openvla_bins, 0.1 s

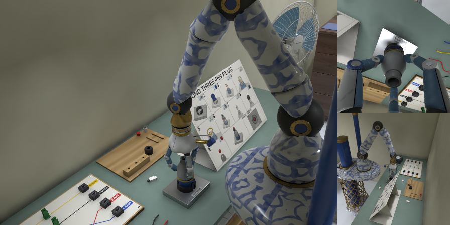R 53 183 1041, 9 85 52, -69 43 -59, 49, tips 0 -33 146, 29 16 146, -27 16 146. Base. Camera 795, -8 -86 -51

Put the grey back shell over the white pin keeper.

128 128 128 132 167 151 61 128 128 128 128 128 128 128 128 128 128 128 128
